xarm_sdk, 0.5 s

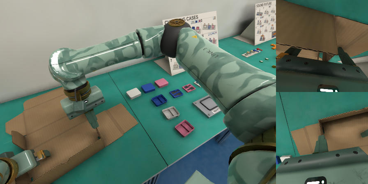R 474 -82 81, -25 -1 -97, 1 100 -1, 0. L 507 146 18, 49 0 -87, 0 100 0, 110. Base. Camera 188 -50 467, 57 -44 -69, -61 -79 0
right.set_servo_cartesian([474.2, -82.5, 80.7, -179.3, -14.2, 179.5])
right.set_gripper_position(0)
left.set_servo_cartesian([506.8, 145.6, 18.1, 179.9, 29.0, -180.0])
left.set_gripper_position(848)
base.move(0.0, 0.0, 0.0)

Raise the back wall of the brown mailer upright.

right.set_servo_cartesian([576.3, -85.3, 109.1, -178.8, 4.8, 179.8])
right.set_gripper_position(3)
left.set_servo_cartesian([505.4, 145.6, 7.7, 179.5, 29.5, -180.1])
left.set_gripper_position(850)
base.move(-0.1, -0.2, 0.0)
